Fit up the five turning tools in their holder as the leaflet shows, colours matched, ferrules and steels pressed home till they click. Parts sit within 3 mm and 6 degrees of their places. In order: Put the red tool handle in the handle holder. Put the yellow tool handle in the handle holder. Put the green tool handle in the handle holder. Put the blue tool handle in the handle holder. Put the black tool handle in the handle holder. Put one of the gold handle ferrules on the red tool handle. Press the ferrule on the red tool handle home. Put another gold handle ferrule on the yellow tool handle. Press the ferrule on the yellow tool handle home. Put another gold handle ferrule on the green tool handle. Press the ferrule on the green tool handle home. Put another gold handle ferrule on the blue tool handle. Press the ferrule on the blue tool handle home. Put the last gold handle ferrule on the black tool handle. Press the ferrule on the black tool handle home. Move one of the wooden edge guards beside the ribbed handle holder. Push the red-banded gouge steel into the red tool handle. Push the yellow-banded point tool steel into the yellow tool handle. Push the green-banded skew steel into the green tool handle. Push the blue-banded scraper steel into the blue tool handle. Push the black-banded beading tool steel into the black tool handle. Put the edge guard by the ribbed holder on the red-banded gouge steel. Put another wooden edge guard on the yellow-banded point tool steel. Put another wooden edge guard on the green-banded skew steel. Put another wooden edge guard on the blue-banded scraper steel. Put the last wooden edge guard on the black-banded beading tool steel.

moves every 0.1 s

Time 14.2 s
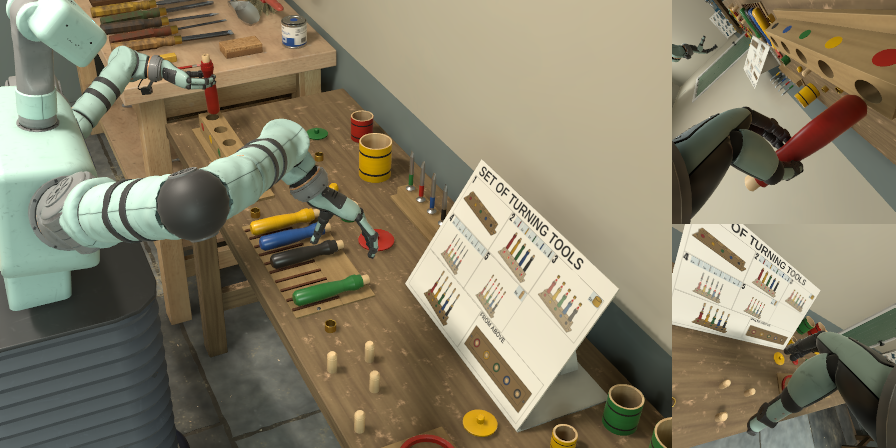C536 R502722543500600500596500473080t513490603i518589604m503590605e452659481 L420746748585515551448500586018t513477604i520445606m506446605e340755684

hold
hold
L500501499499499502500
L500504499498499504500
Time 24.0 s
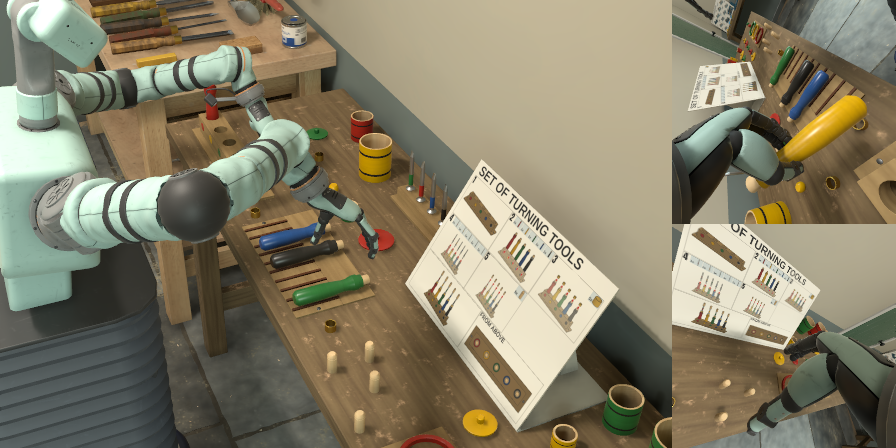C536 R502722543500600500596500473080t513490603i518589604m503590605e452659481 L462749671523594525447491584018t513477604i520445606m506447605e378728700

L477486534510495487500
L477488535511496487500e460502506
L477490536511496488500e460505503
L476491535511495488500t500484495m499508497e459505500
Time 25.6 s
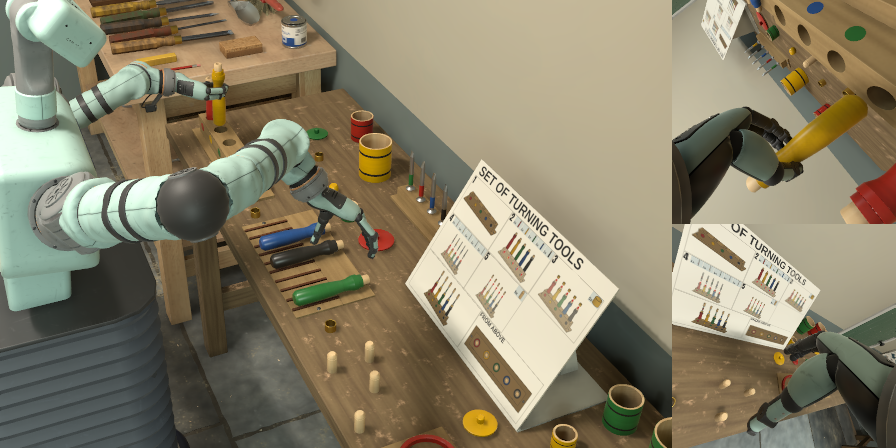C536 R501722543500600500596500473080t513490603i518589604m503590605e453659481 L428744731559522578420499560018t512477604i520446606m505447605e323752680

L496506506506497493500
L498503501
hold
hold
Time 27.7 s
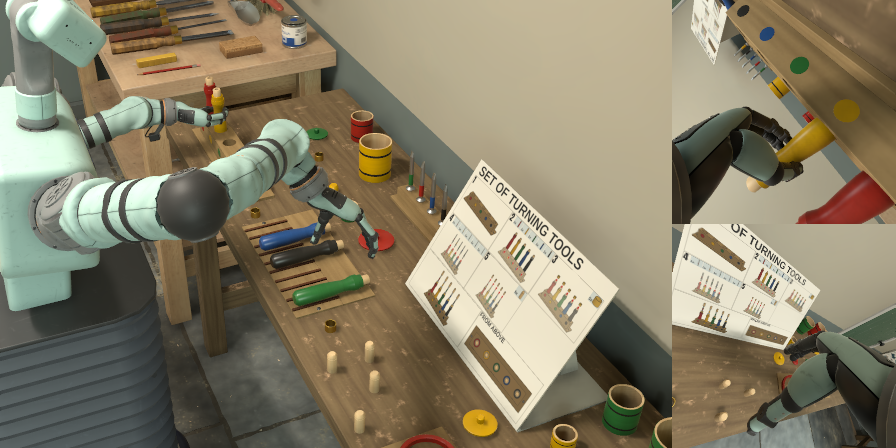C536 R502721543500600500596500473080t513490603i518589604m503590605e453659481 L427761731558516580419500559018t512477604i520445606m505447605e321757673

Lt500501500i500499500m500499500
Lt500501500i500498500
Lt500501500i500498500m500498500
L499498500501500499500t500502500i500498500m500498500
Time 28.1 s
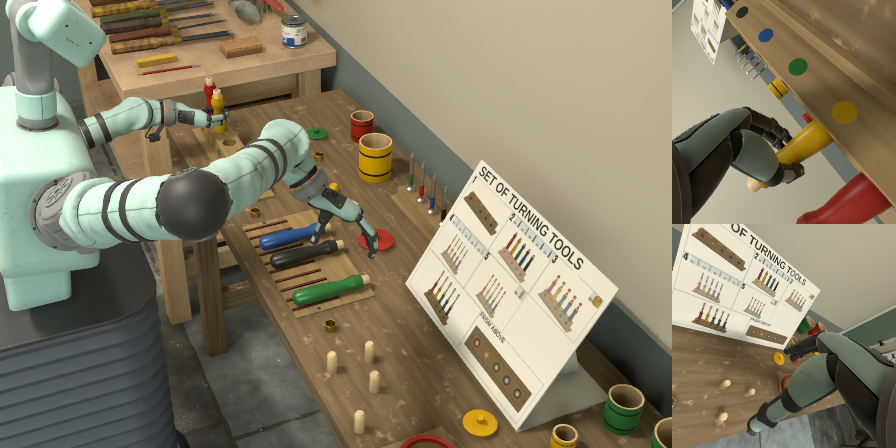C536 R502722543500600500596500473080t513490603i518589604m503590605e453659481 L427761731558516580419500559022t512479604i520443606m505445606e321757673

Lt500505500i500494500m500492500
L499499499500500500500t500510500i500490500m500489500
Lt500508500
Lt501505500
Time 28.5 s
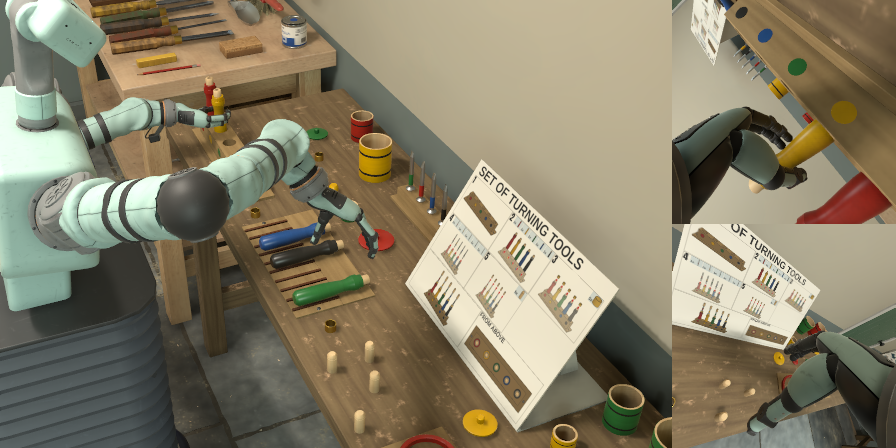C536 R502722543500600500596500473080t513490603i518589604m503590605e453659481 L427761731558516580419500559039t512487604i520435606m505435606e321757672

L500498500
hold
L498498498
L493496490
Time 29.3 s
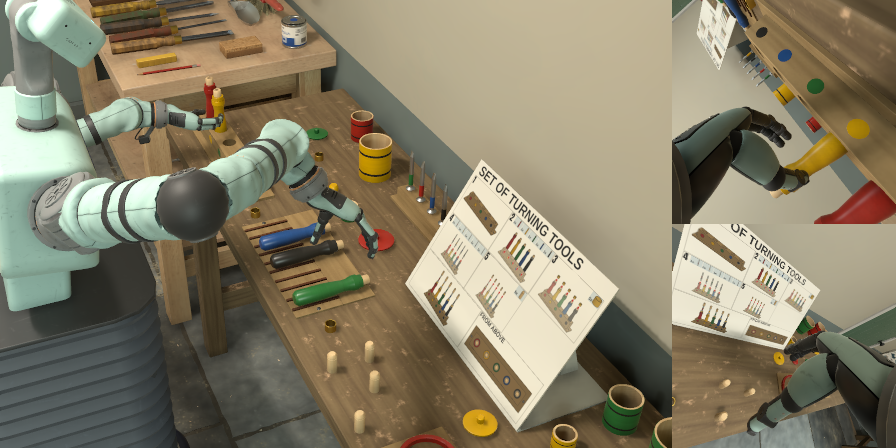C536 R501721543500600500596500473080t513490603i518589604m503590605e453659481 L423759724558519579420499560042t513489604i520433605m505433606e316757668

L513493476490504512500
L518492474489505513500e519498519
L521492472489505514500e523494524
L523492470489505514500e527490529
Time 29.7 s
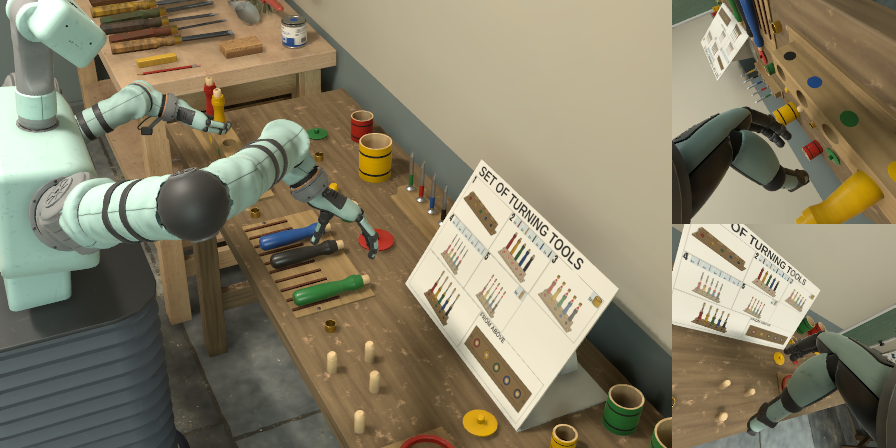C536 R502722543500600500596500473080t513490603i518589604m503590605e453659481 L430757711557544570425493566042t513489604i520433605m505433606e323757675

L525492468488505514500e531487532
L526493468488505514500e536485532
L526493468488505514500
L527493467488505514500
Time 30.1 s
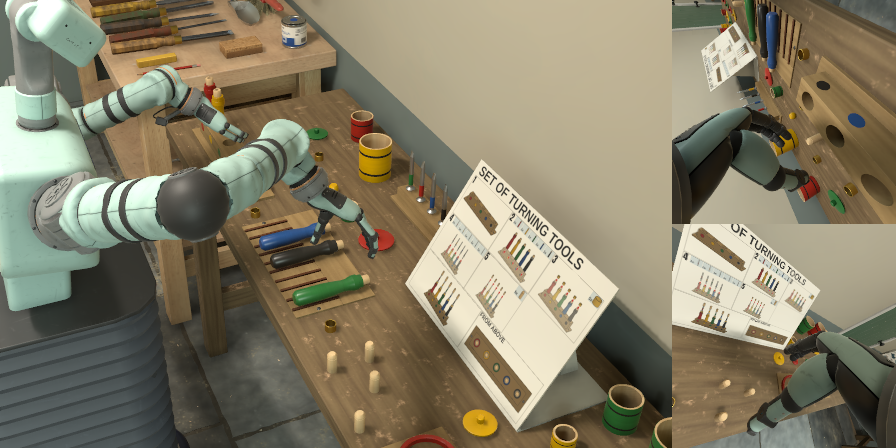C536 R502722543500600500596500473080t513490603i518589604m503590605e453659481 L441755697549566557432489572042t513489604i520433605m505433606e339750688

L528494467488505514500
L528495467488505513500e550484515
L528496467488505513500e551487508
L528496466488505514500e552486504
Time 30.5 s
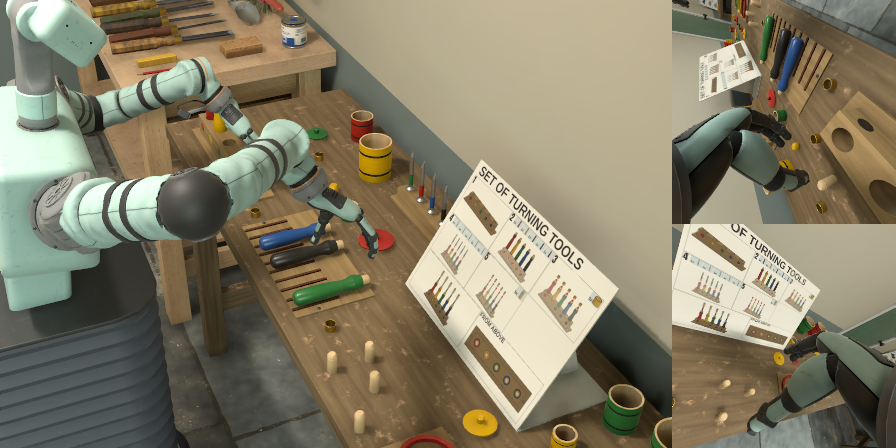C536 R502722543500600500596500473080t513490603i518589604m503590605e453659481 L454755682536584541439488579042t513489604i520433605m505433606e360742696

L528497467488505514500
L528499467488505513500
L527500467488505513500
L526501468488505513500
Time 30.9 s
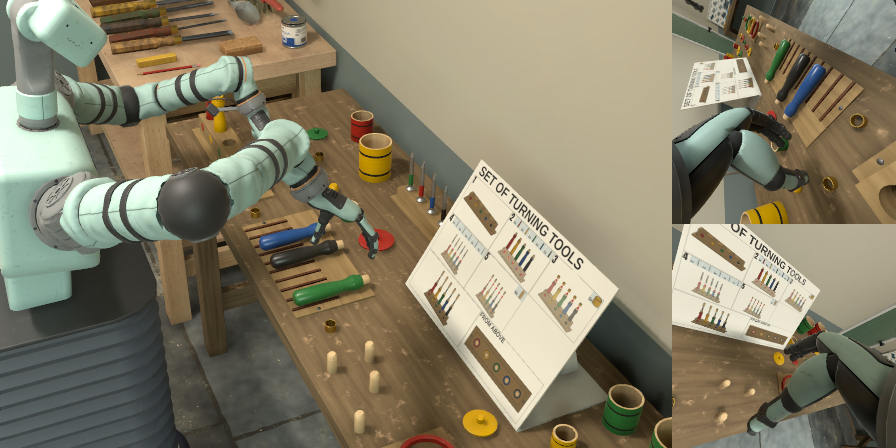C536 R502722543500600500596500473080t513490603i518589604m503590605e452659481 L466755667519595523448490585042t513489604i520433605m505433606e382736694

L525503469488505513500
L524506471489504513500e541495477
L522509473489504513500
L518513476489504512500
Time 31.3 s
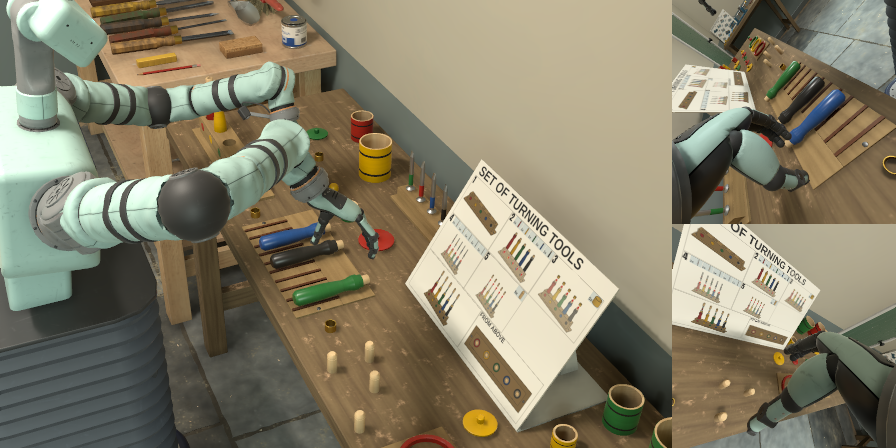C536 R502722543500600500596500473080t513490603i518589604m503590605e452659481 L476759653498600506455494589042t513489604i520433605m505433606e400733685

L514516480490504511500
L507517487492503509500
L501515493494502506500
L499508497497501503500
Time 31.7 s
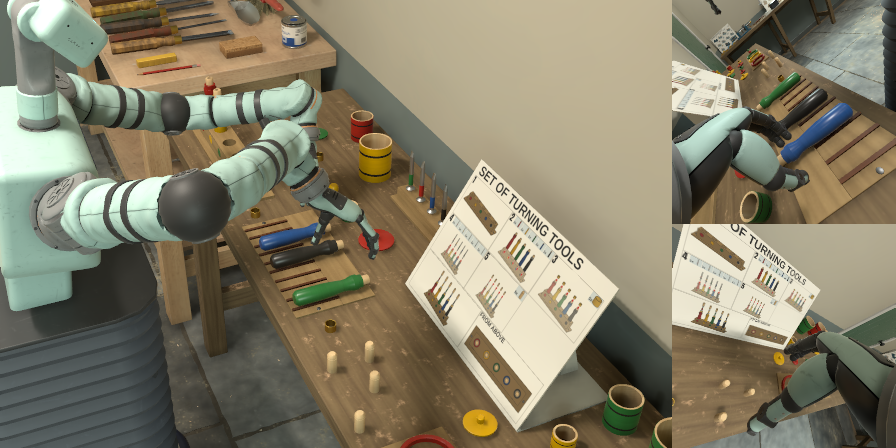C536 R502722543500600500596500473080t513490603i518589604m503590605e452659481 L480767647483598493460500592042t513489604i520433605m505433606e408732676

hold
hold
hold
hold
L499499501
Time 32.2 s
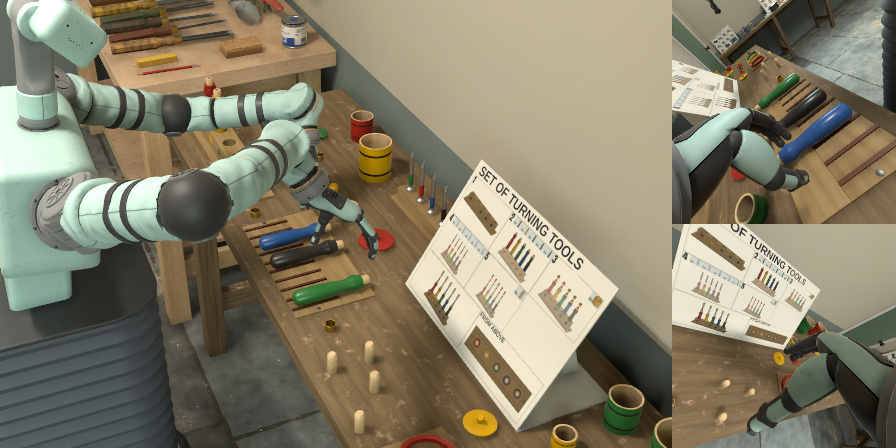C536 R502722543500600500596500473080t513490603i518589604m503590605e452659481 L480767646482598493461500592042t513489604i520433605m505433606e409732676

L499499502
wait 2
L498498500
hold
B500497500
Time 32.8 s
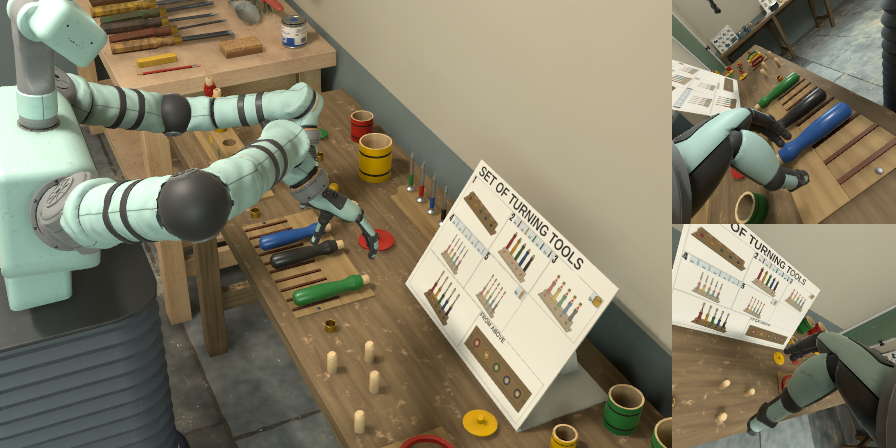C536 R502722543500600500596500473080t513490603i518589604m503590605e452659481 L480767647483598493461500592042t513489604i520433605m505433606e409732676

B500488500
B500475501
B500463502
B501453501
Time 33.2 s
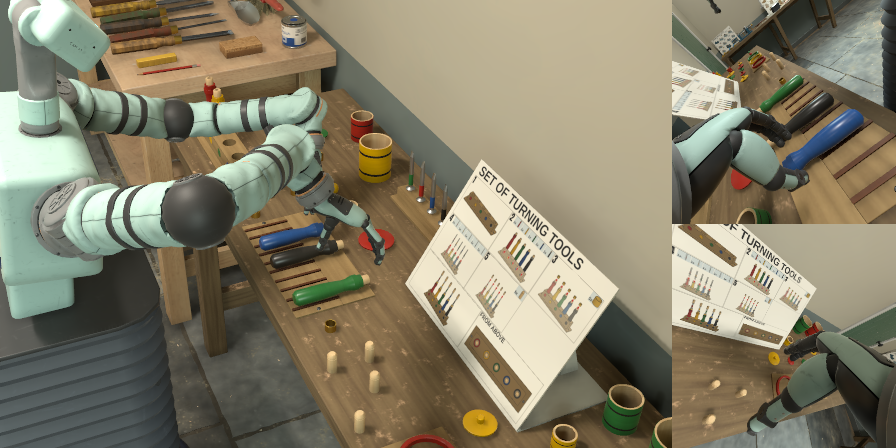C536 R505721535500600500596500473080t513490603i518589604m503590605e456659472 L483767639483598492460500592042t513489604i520433605m505433606e412732667

B501445501
B500440502
B500438502
B501440502
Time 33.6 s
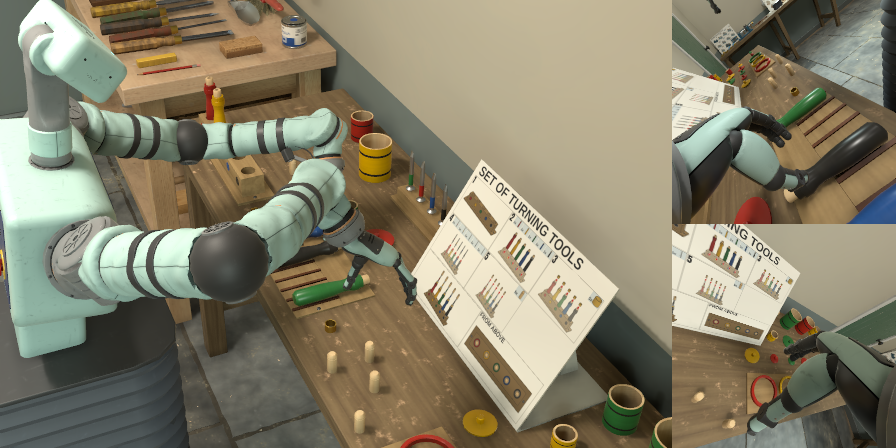C536 R516722511500600500596500473080t513490603i518589604m503590605e467659449 L494767615483598493460500592042t513489604i520433605m505433606e422732643

B501444502
B501451501
B500461501
B500472501
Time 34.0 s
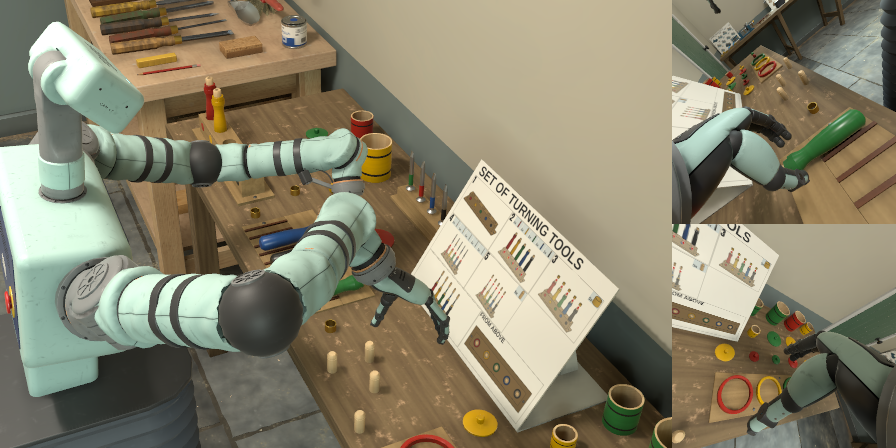C536 R526722491500600501596501474080t513490603i518589604m503590605e477659430 L503767595482598493460499591042t513489604i520433605m505433606e431732624

B500485500
hold
hold
hold
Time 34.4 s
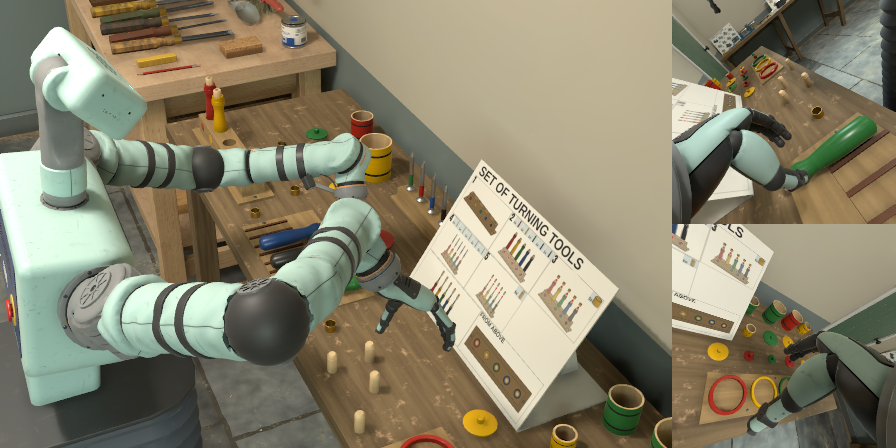C536 R527721489500600500597500474080t513490603i518589604m503590605e479659426 L504767592483598492460500591042t513489604i520433605m505433606e432732621

hold
hold
hold
hold
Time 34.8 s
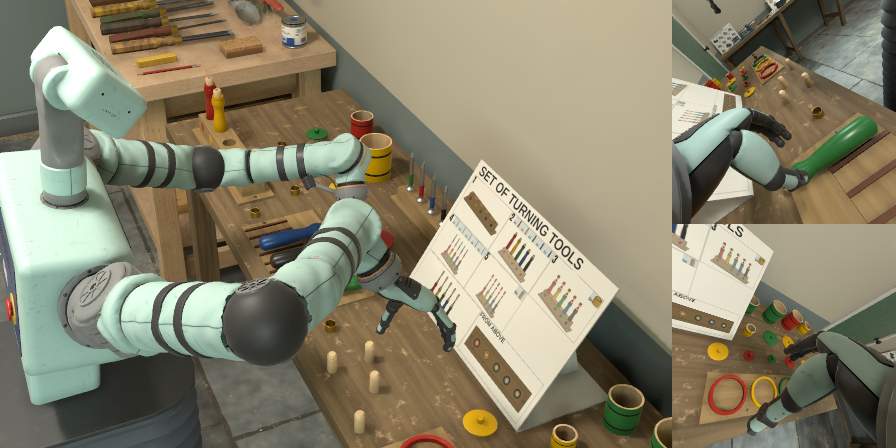C536 R527722488500600500597500474080t513490603i518589604m503590605e478659426 L504767592483598493460500591042t513489604i520433605m505433606e432732620

hold
L496508499
L495518497
L494524496500501500500
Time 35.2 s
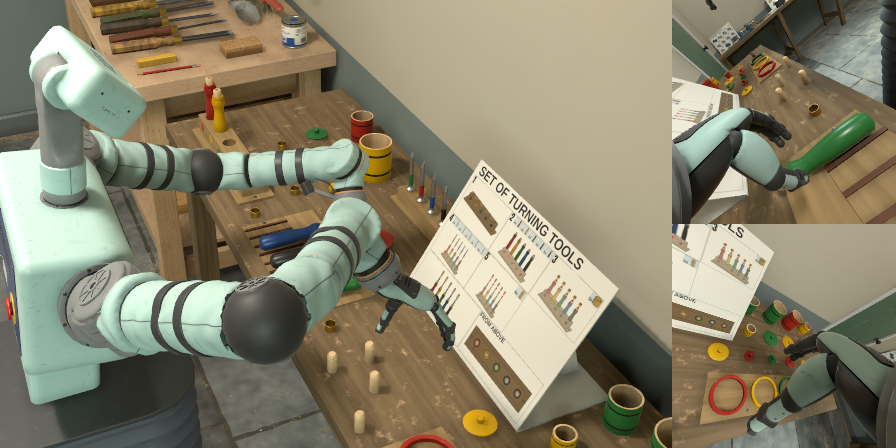C536 R527722489500600500597500474080t513490603i518589604m503590605e478659426 L503772591483598493460500591042t513489604i520433605m505433606e431735620

L494526496
L494522497
L495515498
L497507499
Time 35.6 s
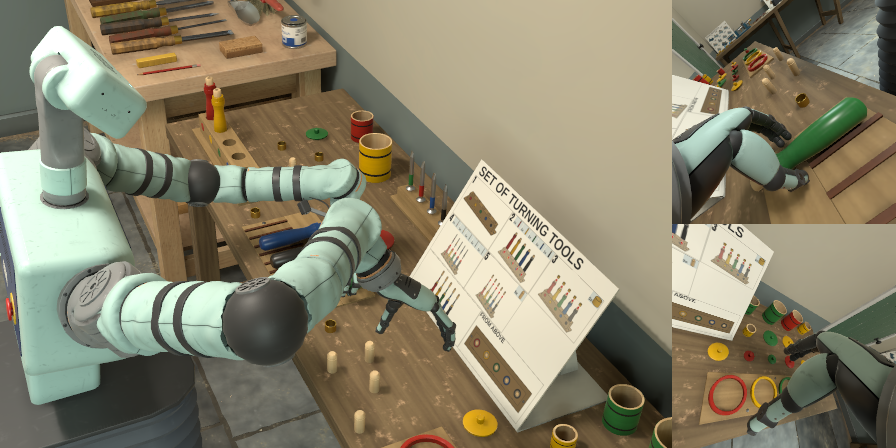C536 R527722488500600500597500474080t513490603i518589604m503590605e478659426 L501781590482598493460500592042t513489604i520433605m505433606e429739618

hold
hold
Lt500497500i500503500m500503500
Lt500494500i500505500m500506500
Li500505500
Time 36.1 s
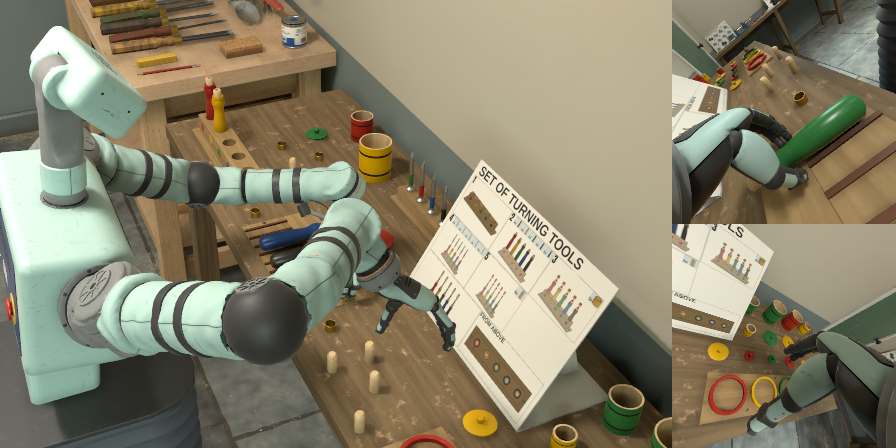C536 R527722488500600500597500474080t513490603i518589604m503590605e478659426 L501782590482598493460500592036t513485604i520436606m505437606e429740617

Lt500495500i500505500m500506500
Lt500496500i500506500m500506500
Lt500496500i500506500m500506500
Lt500496500i500506500m500506500
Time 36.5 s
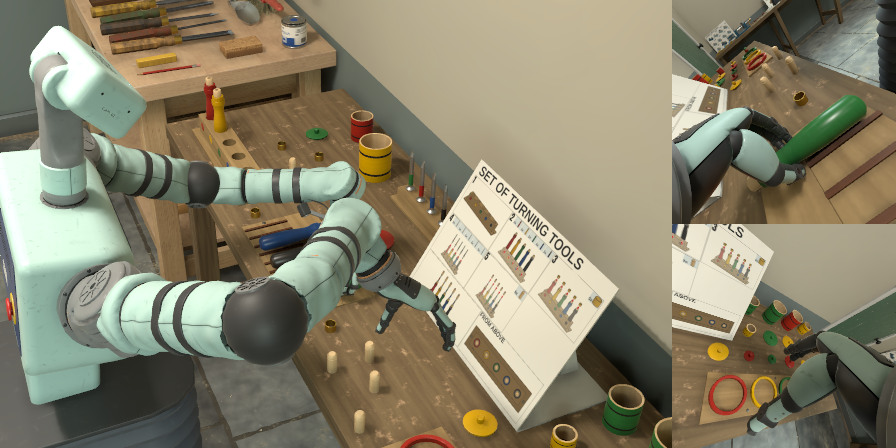C536 R527722488500600500597500474080t513490603i518589604m503590605e478659426 L501782590482598493460500592025t513481605i520443606m505444606e429740617

Lt500496500i500506500m500506500
Lt499496500i500506500m500506500
Lt500497499i500502499m500502499
Lt500491498i499504499m500504498
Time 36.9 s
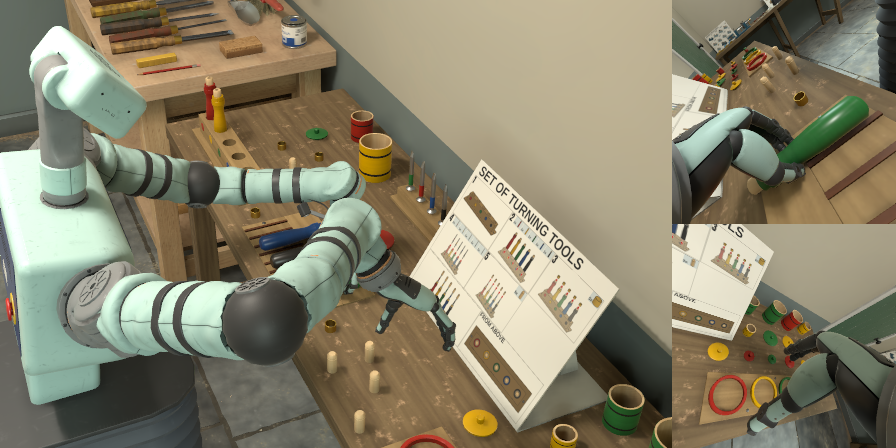C536 R527722488500600500597500474080t513490603i518589604m503590605e478659426 L501782590482598493460500592021t513480605i520446606m505447606e429740617

Lt501484495i499506497m500506496
Lt501482495i499508497m499507496
Li499509497m499508496
hold
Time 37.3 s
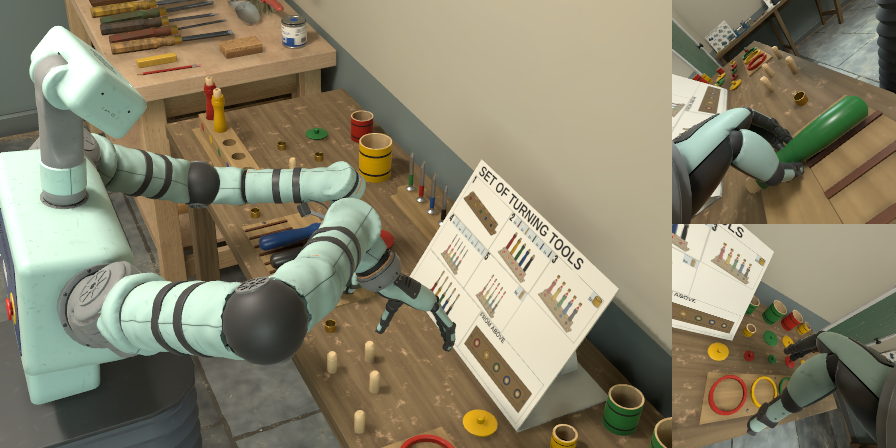C536 R527722488500600500597500474080t513490603i518589604m503590605e478659426 L501782590482598493460500592018t513478604i520446605m505448605e429740617

Lm500508497
Lt502483495
L498497500
L498487500
L498477502500500499500
L494472509503499494500
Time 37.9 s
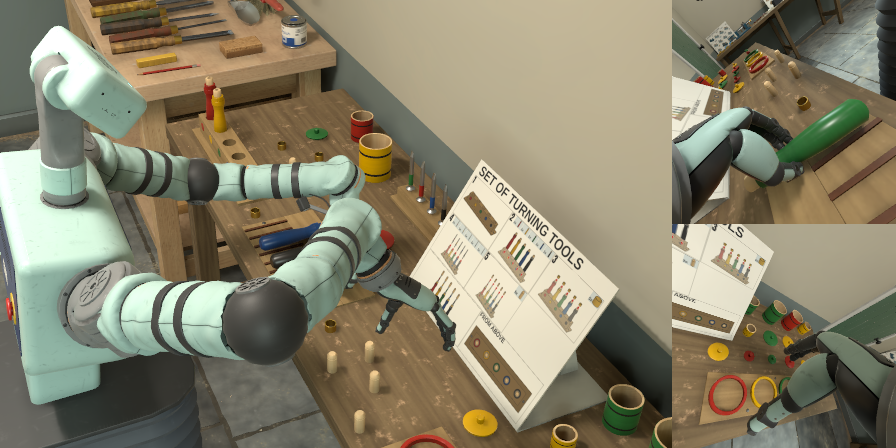C536 R527722488500600500597500474080t513490603i518589604m503590605e478659426 L501777590483598493460500592018t513478604i520446605m506448605e429738619

L487471517506498490500
L481472529508498487500
L476475538508498486500
L474478543508498487500
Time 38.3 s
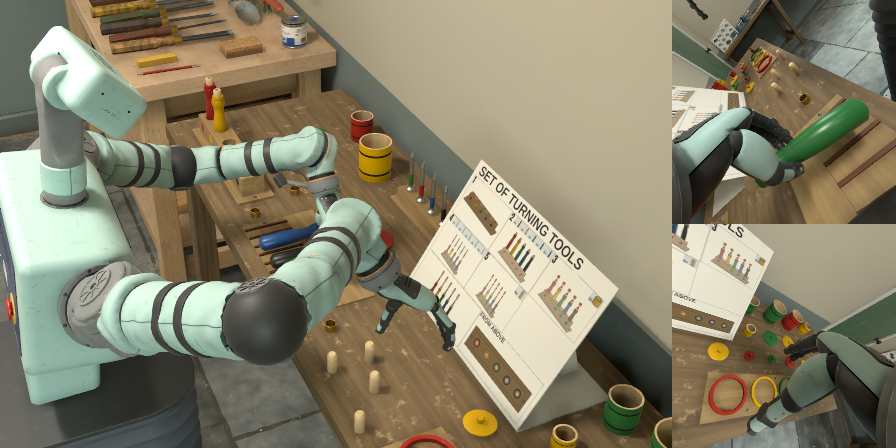C536 R527722488500600500597500474080t513490603i518589604m503590605e478659426 L494766602502600504457497590018t513478604i520446605m506448605e415738631

L474481544508498487500e461500521
L474483544508498488500e461501516
L474484545507498489500e462500514
L474485545507498489500
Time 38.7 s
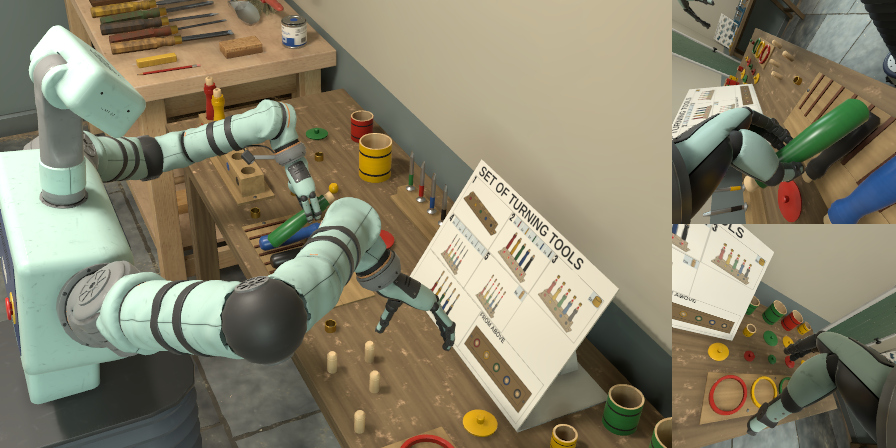C536 R527722489500600500597500474080t513490603i518589604m503590605e478659426 L484758622521596516454496588018t513478604i520446605m506448605e398738640

L473487545508498488500
L473487545508498488500
L474488545507498489500e467503501
L474488545507498489500e471505498
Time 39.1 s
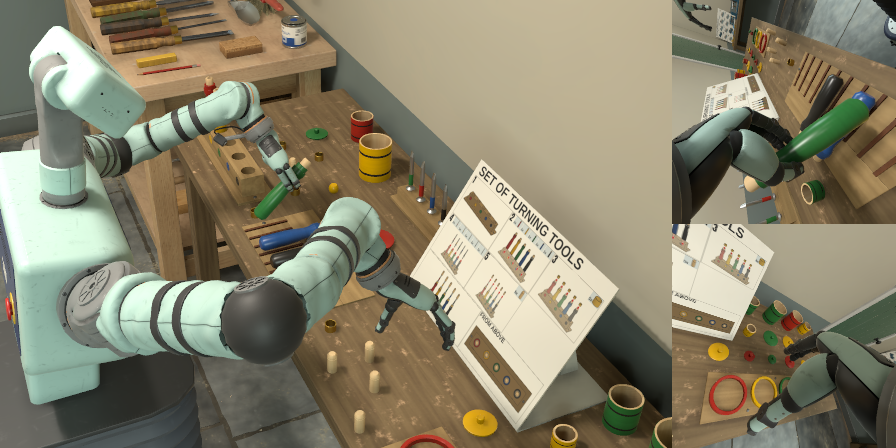C536 R527721489500600500597500474080t513490603i518589604m503590605e478659426 L473753643538588527450495587018t513478604i520446605m506448605e381738642

L474489545508498489500e473505496
L474490545508498489500e476506494
L474490545508497488500e480507493
L474491545508497488500e484508493
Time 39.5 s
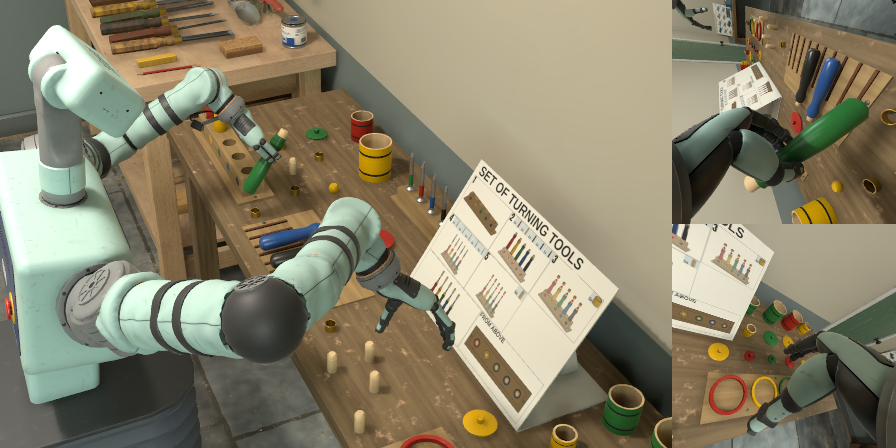C536 R527722489500600500597500474080t513490603i518589604m503590605e478659426 L462748663552576538447495584018t513478604i520446605m506448605e369741640

L474492545508498489500e489508494
L474492546508498488500e493508494
L474493546507497488500e497507494
L474494545508497488500
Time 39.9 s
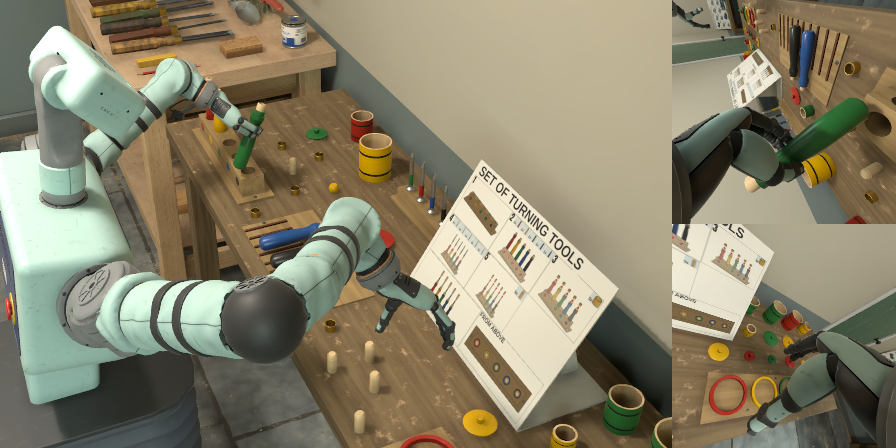C536 R527721489500600500597500474080t513490603i518589604m503590605e478659426 L451744684564561547443496582018t513478604i520446605m506448605e365743638

L474495545509497487500t503483495
L474497545509497486500
L474499545509497486500
L476502542509496486500
